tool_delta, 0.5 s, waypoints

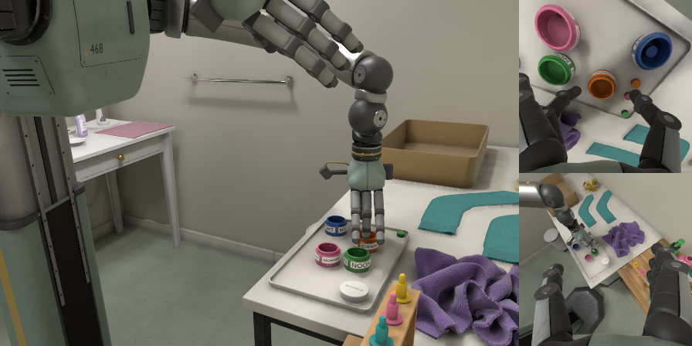R 47 28 534, 62 66 42, 48 10 -87, 126, tips 0 -75 145, 23 74 147, 0 74 147, -23 74 147. L 212 410 838, 1 100 -1, 16 1 99, 73, tips 0 46 145, 23 -103 129, 0 -44 146, -23 -103 129. Camera 473, -1 33 95, 100 4 0

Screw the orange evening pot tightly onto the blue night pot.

R500500500500500500500 L495494500500500443501t500500500i500500500m500500500r500500500
